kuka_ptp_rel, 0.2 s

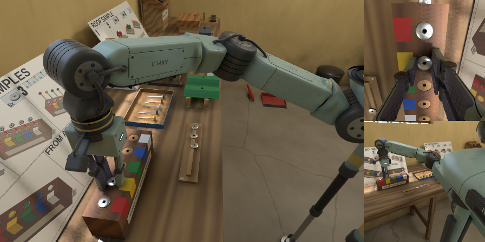R joints -8 110 -89 62 -72 100 -36, 692 410 98, 0 0 -100, 95 32 0, 22. Torso joints 577. Base. Camera 438 604 479, 34 -71 -62, -90 -44 1

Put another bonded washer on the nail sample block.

PTP_REL {A1 -0.03, A2 -0.02, A3 -0.02, A4 -0.06, A5 -0.01, A6 0.00, A7 -0.03}
GRIP(33.2)
